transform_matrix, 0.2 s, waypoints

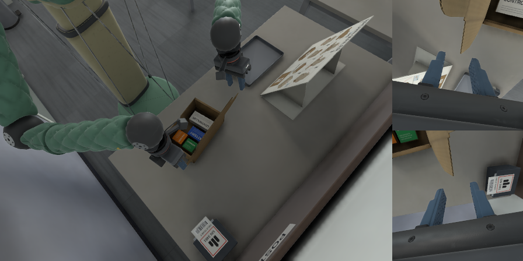R 753 -319 272, 25 1 -97, 97 2 25, 40. L 749 28 271, 26 0 -97, -97 -1 -26, 39. Base. Camera 941 -374 929, -29 25 -93, 80 59 -9
right matrix: -0.025 0.967 0.255 0.753 1.000 0.023 0.011 -0.319 0.005 0.255 -0.967 0.272; gripper: 0.040
left matrix: 0.013 -0.966 0.259 0.749 -1.000 -0.013 0.002 0.028 0.001 -0.259 -0.966 0.271; gripper: 0.039
base: 0.000 0.000 0.000

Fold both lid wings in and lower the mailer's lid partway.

right matrix: -0.016 0.980 0.199 0.753 1.000 0.014 0.010 -0.315 0.007 0.200 -0.980 0.262
left matrix: 0.004 -0.980 0.197 0.749 -1.000 -0.005 -0.004 0.027 0.005 -0.197 -0.980 0.261
